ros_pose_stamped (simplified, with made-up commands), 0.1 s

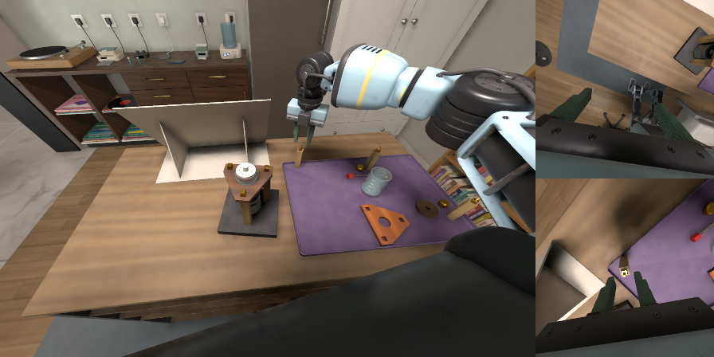R 635 -257 134, 0 0 -100, -61 -79 0, 32. L 330 300 383, 0 0 -100, 0 -100 0, 110. Base. Camera 197 -20 503, 62 -17 -76, -26 -97 0
right_pose: {position: {x: 0.6350, y: -0.2569, z: 0.1337}, orientation: {x: 0.946, y: -0.325, z: 0.001, w: 0.001}}
right_gripper: {position: 0.0325}
left_pose: {position: {x: 0.3295, y: 0.2996, z: 0.3829}, orientation: {x: -1.000, y: 0.000, z: -0.001, w: 0.000}}
left_gripper: {position: 0.1100}
base: {forward: 0.0000, left: 0.0000, turn_left: 0.000}

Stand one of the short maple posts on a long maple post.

right_pose: {position: {x: 0.6353, y: -0.2559, z: 0.1257}, orientation: {x: 0.946, y: -0.325, z: 0.001, w: 0.001}}
